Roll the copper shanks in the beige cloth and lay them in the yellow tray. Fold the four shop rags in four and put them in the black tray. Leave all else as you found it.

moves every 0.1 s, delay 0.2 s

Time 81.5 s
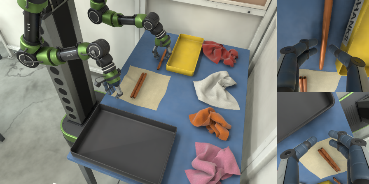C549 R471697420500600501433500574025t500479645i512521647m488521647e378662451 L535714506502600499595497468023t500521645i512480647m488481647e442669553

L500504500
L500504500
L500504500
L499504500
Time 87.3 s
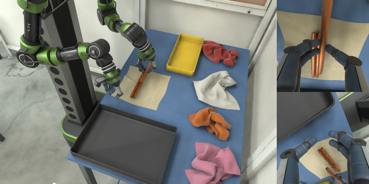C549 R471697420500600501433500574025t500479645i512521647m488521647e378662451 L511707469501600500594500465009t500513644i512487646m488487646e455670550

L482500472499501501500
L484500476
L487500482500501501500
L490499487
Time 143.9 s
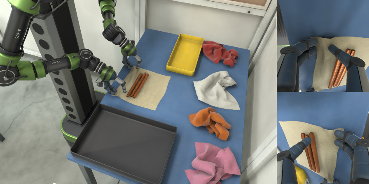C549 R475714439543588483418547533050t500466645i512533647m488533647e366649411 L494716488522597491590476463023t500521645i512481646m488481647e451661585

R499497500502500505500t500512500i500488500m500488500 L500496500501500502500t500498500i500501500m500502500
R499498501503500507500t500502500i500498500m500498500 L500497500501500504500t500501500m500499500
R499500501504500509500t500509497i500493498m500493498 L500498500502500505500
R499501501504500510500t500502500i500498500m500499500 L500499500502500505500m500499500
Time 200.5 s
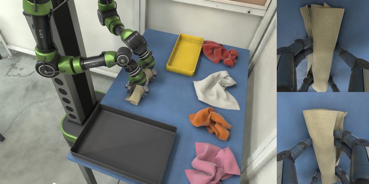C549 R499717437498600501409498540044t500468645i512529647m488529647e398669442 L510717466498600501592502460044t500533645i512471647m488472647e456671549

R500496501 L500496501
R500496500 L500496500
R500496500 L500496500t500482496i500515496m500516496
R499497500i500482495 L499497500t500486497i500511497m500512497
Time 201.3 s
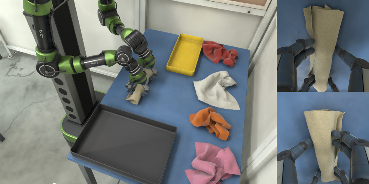C549 R499715437498600501409498540038t500471644i512525646m488526646e398669442 L510715466497600501592503460038t500530644i512474646m488475646e456671549

Rt500509499i500493499m500493499
Rt500504500i500497500m500497500 Lt500496500m500504499
Rt500503500i500499500m500499500
Ri500498500m500498500
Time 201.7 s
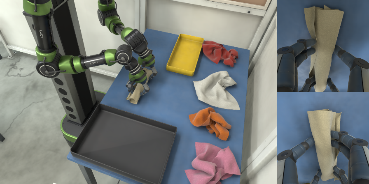C549 R499714437498600501409497540030t500475644i512521645m488522645e399669442 L510714466498600501592503460035t500528645i512476646m488477647e456670549

Lt500495499
Li500504500
hold
Lm500505499
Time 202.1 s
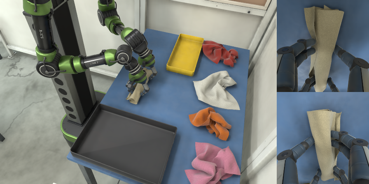C549 R499714438498600501409497540032t500473645i512522645m488523645e399669442 L510714467497600501592503460035t500528645i512476646m488477646e456671549

Li500504499
hold
hold
hold
hold
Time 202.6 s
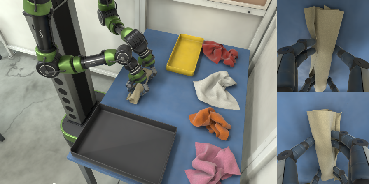C549 R499714438498600501409497541032t500473645i512523646m488523645e399669442 L510714467497600501592503460034t500528645i512476646m488477646e456671548

R499503500
Rt500502500i500500501m500500501 L500501500t500498500i500501500m500502500
R499502500t500493501i500509501m500509502 Lt500506501i500492501m500492501
R499501500t500485501i500518501m500518502 L500500500t500514500i500483500m500483500
Rt500484500i500518500m500518500 L500499500t500515500i500482500m500481500
R500497501i500513500 L499497501
R499496501 L499496501
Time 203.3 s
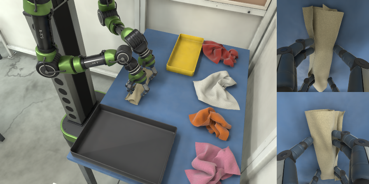C549 R499715437498600501409497541046t500467646i512530647m488531647e398669442 L510714466497600501592503460047t500534646i512470647m488470647e456671548

hold
R499497500m500501500 L499497500
hold
hold
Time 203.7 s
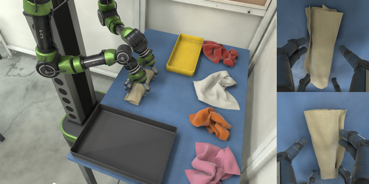C549 R499714437498600501409498541069t500456645i512543647m488543646e398669442 L510714467497600501592503460070t500544645i512458647m488457647e456671549

hold
R500496501 L499496501
R499493501 L499492501
R499489499 L500487503
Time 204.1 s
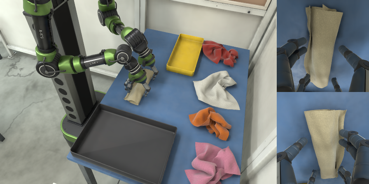C549 R499713437498600501409498541070t500456645i512543647m488543646e398669442 L510713466497600501592503460070t500544645i512457647m488457647e456671548

R497487497 L502486506
R496487493500501500500 L504488511
R495489490500502500500 L506491516
R493493487499503500500 L508494519
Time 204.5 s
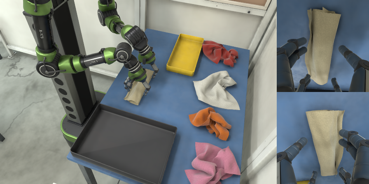C549 R499710437498600501409498541070t500456645i512543647m488543646e399669442 L511709467498600501592503460070t500544645i512457647m488457647e456671548

R492495485499504500500 L509496521
R491496483499504500500 L509497522500500499500
R491497483500504500500 L509497522
R493497485500503499500 L508498519
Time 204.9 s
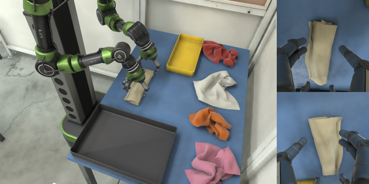C549 R497708432498600501410498544070t500456645i512543647m488543646e398669443 L514708473497600501592503460070t500544645i512457647m488457647e454670551

R494498488 L506498515
R496499493499502500500 L503499509
R498499497499501500500
R499499499
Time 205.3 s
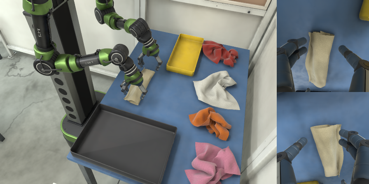C549 R495707428499600501412498547070t500456645i512543647m488543646e396668445 L516707479498600501592502460070t500544645i512457647m488457647e452670553

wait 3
Lt500505501i500495501m500495501
Lt500513502i500486502m500486502
Lt500524501i500476501m500480501
Lt500524499i500475499m500475499
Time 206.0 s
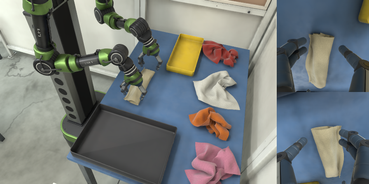C549 R494707427499600500412499547070t500456645i512543647m488543646e396668445 L516707480498600501592502460072t500545646i512456647m488456647e451670554

Lt500515499
Lt500508498i500492498m500490498
Li500497499
hold
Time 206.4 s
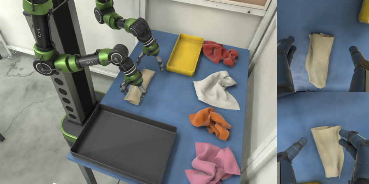C549 R494707427499600500412499547070t500456645i512543647m488543646e396668445 L516707480498600501592502460125t500572646i512429647m488429648e451670554

Lt500501500
Rt500495501i500505500m500505501
Rt500485503i500514502m500513502
Rt500477502i500523501m500524501
Rt500478500i500521500m500525499
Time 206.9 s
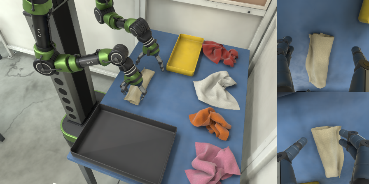C549 R494707427499600500412499547072t500455646i512544647m488544647e396668445 L516707480498600501592502460126t500575645i512426647m488426647e451670554

Rt500486498i500515498
Rt500491498i500510498
Rm500503499
hold
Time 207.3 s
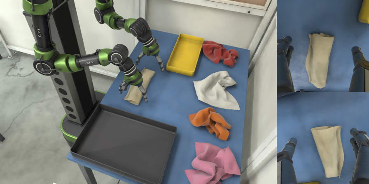C549 R494707427499600500412499547123t500430647i512568648m488571647e396668445 L516707480498600501592502460126t500575645i512426647m488426647e451670554

Rt500504500i500496500m500496500 Lt500496500i500504500m500504500
R499500500t500512500i500488500m500488500 Lt500488500i500512500m500512500
R499501500i500488500m500488500 L499500501t500488500i500512500m500512500
R499502500500499500500t500510499i500489499m500489499 L499501501t500489500i500511500m500511500
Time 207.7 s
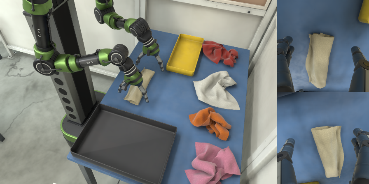C549 R494707427499600500412499547126t500428646i512571647m488571647e396668445 L516707480498600501592502460126t500572646i512429647m488429647e451670554

R500502500t500510499i500489499m500489499 L499502501t500489500i500511500m500511500
R500503500t500511500i500489500m500489500 L499503500500499500500t500489500i500511500m500511500
R500503500500499500500t500512500i500488500m500488500 L499503500t500489500i500511500m500511500
R500503499t500510500i500494500m500494500 L499503500t500499500i500501500m500501500
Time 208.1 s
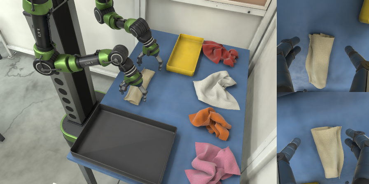C549 R494708427498600500412498547095t500443645i512555646m488555646e395668445 L516707480498600501592502460095t500557646i512445647m488445647e451670554

R500502499500499500500t500504500i500495500m500495500 L499502500t500491500i500507500m500507500
R500502499500499500500i500499500m500499500 L499502500t500496500i500504500m500504500
R500502500500498500500t500505500i500495500m500495500 L499503500
R499503500t500502500i500498500m500498500 L498503500499499500500t500495500i500504500m500504500
